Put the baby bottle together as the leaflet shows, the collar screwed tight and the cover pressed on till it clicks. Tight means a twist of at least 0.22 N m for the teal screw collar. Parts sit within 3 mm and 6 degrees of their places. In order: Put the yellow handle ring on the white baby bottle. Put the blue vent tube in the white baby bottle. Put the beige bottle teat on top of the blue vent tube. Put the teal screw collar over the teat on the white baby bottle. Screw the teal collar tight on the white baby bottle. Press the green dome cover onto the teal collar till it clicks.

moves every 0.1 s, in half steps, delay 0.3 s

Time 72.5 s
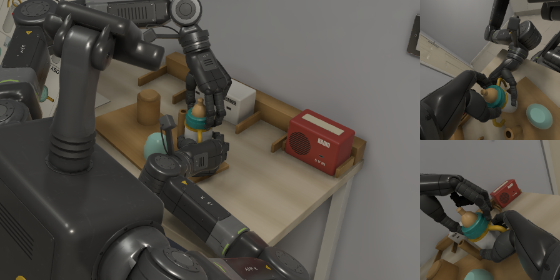C534 R511717567486531594599499515051t515512624i521577625m504579625r488579621l473575609e548719465 L512702567499600500445500583051t518487624i523419626m505422625r490457556l478458551e427663578

Rt502532494i500489499m500491498 L498500499501524502500t493471494
L498498499501516502500
L496498499501514502500
L496498499502514501500
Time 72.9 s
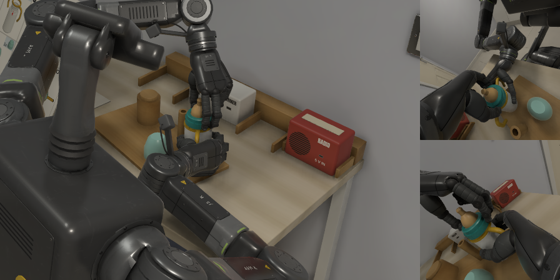C534 R511717567486531594599499515051t515512625i521577625m504578625r487579622l473575609e547719465 L512702567499600500462500592051t519486624i523419625m505422625r490457556l478458551e432663578

L496498501502512501500t494472493
L496500501502514501500
L496500501502516501500
Rt499530494m500491498r500495499l501498500 L496500501502514501500
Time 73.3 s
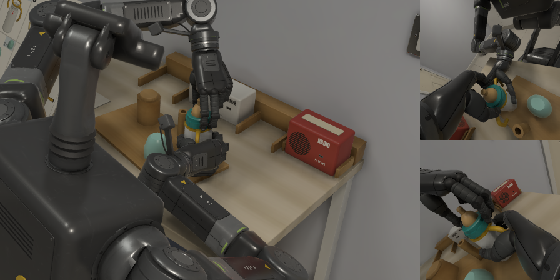C534 R511717567486531594599499515048t516513625i522575625m504578625r487579622l472576609e547719465 L512702566499600499469501595051t515485625i523418625m505421626r490457556l478458551e434663578

hold
hold
L499498496500500500500
Lt495474494
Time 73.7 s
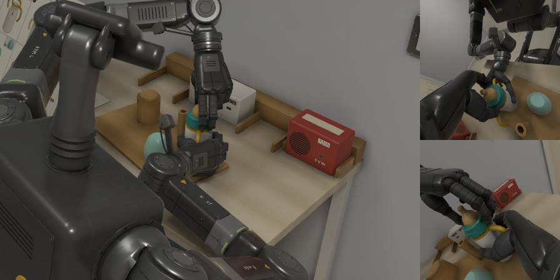C534 R511718567486531594599499515047t516513625i521574625m504576624r487579621l473577609e547719465 L512702566500600498476501597051t515485624i523418625m505420626r490457556l478458551e436664578

L499498498
Rt498528493i499492498
hold
Rr501495500 Lt498482497i500512499m501510498
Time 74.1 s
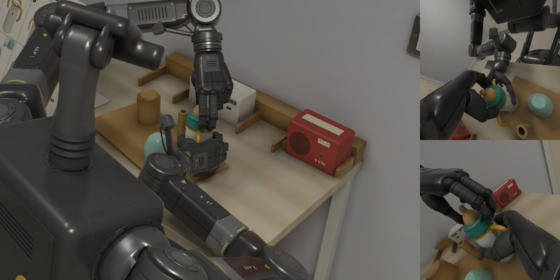C534 R511717567486531594599499515045t516515625i521574625m504576624r487579621l473577609e547719465 L512702566500600497476503597051t512485624i523418625m505420626r490457556l478458551e436664578

Lt500496500i500503500m500503500
Lt500501500i500499500m500499500
Lt500501500i500499500m500499500
Lt500502500i500499500m500499500
Lt500503500i500499500m500499500
